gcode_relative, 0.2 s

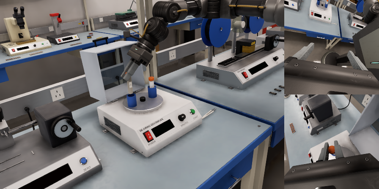R 487 -725 232, 65 -19 -73, -28 -96 0, 18. L 416 43 413, -26 -73 -63, -97 19 18, 110. Camera 971 3 545, -55 -72 -41, -77 64 -9

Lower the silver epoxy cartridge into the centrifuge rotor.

T1 G91 G1 X0.2 Y0.7 Z-14.6 A0.0 B0.0 C0.0 S0.0
